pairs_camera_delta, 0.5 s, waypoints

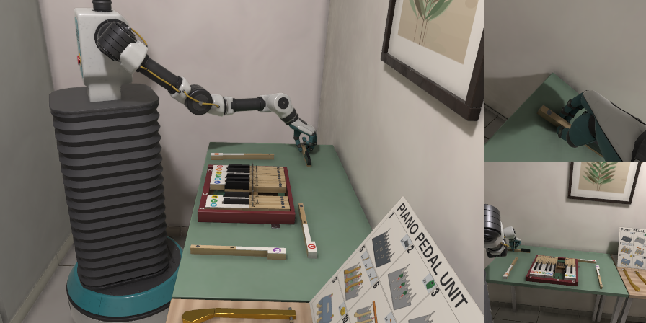R 247 -51 1673, 2 91 42, 100 -2 1, 9, tips 15 34 124, 24 58 126, 6 58 125, -10 40 65, -22 39 59. Base. Camera 665, 2 -91 -42

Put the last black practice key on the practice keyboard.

position x=+0 y=-16 z=-6 grip=-9 thumb thumb_x=+1 thumb_y=+15 thumb_z=-5 index index_x=-1 index_y=-6 index_z=-2 middle middle_x=+0 middle_y=-6 middle_z=-3 ring ring_x=+0 ring_y=+0 ring_z=-4 little little_x=+1 little_y=+1 little_z=-5
